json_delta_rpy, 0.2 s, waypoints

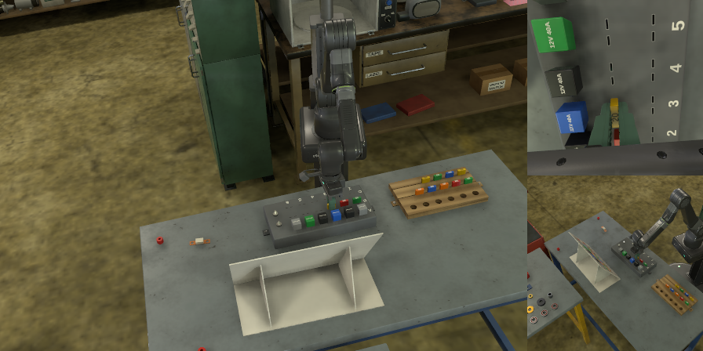R 556 -36 67, 0 0 -100, -97 -24 0, 8. Base. Camera 1976 -102 1406, -76 -8 -64, -2 100 -9

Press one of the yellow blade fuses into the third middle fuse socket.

{"arm": {"position": {"x": 0.3, "y": -0.5, "z": 1.2}, "rotation": {"roll": 0.2, "pitch": -0.3, "yaw": 0.0}, "grip": 0.18}, "base": {"forward": -0.2, "left": -0.1, "turn_left": 0.0}}
